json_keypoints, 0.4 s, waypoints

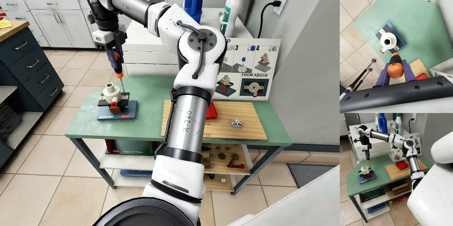R 820 -69 272, -1 2 -100, 67 -74 -2, 31. Base. Head -24 48. Camera 242 -32 590, 61 -27 -74, -40 -92 0
{"arm": {"points": [821.5, -71.0, 392.3, 803.0, -49.7, 272.9, 837.3, -87.4, 271.7]}, "base": [0.0, 0.0, 0.000], "head": [-0.412, 0.838]}

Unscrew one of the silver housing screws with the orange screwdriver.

{"arm": {"points": [821.1, -65.9, 392.3, 826.0, -43.3, 272.7, 815.7, -83.5, 271.9]}, "base": [-0.1, -0.1, 0.000]}
